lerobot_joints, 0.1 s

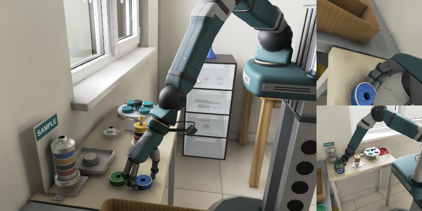R joints -52 58 92 -6 0, 438 506 838, 0 0 -100, 62 79 0, 47, tips 15 16 125, 21 79 126, 4 77 125. Torso joints 701. Base. Camera 281 1068 1281, 19 -91 -36, -98 -21 1
{"j1.pos": -51.8, "j2.pos": 57.7, "j3.pos": 91.9, "j4.pos": -6.3, "j5.pos": 0.1, "grip.pos": 49, "thumb_x.pos": 14.7, "thumb_y.pos": 16.3, "thumb_z.pos": 124.6, "index_x.pos": 21.4, "index_y.pos": 78.6, "index_z.pos": 125.8, "middle_x.pos": 4.3, "middle_y.pos": 77.4, "middle_z.pos": 125.3, "t1.pos": 701.2, "forward.pos": 0.0, "left.pos": 0.0, "turn_left.pos": 0.0}

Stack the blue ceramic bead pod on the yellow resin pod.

{"j1.pos": -51.9, "j2.pos": 57.8, "j3.pos": 91.8, "j4.pos": -6.4, "j5.pos": 0.1, "grip.pos": 40, "thumb_x.pos": 14.7, "thumb_y.pos": 20.3, "thumb_z.pos": 124.6, "index_x.pos": 21.4, "index_y.pos": 72.6, "index_z.pos": 125.8, "middle_x.pos": 4.3, "middle_y.pos": 72.4, "middle_z.pos": 125.3, "t1.pos": 701.2, "forward.pos": 0.2, "left.pos": 0.0, "turn_left.pos": 0.0}
